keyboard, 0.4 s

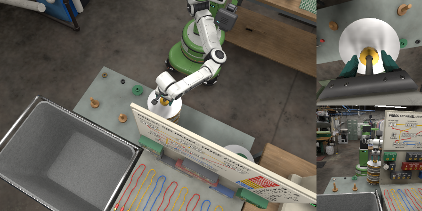R 19 1221 520, -1 100 0, -88 -1 48, 68. Base. Camera 1548, -1 93 37, 100 1 0

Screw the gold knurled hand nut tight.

> q41
